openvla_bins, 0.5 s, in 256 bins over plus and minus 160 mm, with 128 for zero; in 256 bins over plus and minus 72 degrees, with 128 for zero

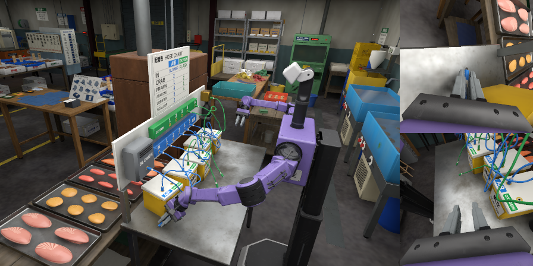R 287 -63 1790, -37 86 -35, -89 -22 40, 28. L -182 435 1182, -66 70 27, -61 -71 36, 11. Base. Camera 929, 3 -90 -43

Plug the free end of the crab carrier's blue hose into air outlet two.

128 128 128 128 128 128 77 126 129 128 128 128 128 48 128 128 128
